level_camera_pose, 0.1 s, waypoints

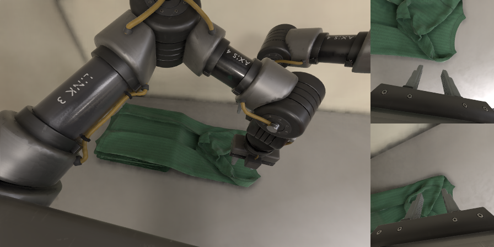R 244 461 447, 5 98 17, 96 0 -27, 46. L 181 461 227, 3 99 10, 96 0 -27, 46. Base. Head 12 50. Camera 633, 0 77 64, 100 0 0
R561615362505598517596500473046 L545615307503599510596500473046 B500500500 E500500

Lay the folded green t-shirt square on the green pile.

R562615361505598517596500472046 L546615306503599510596500471046 B500500431 E498499
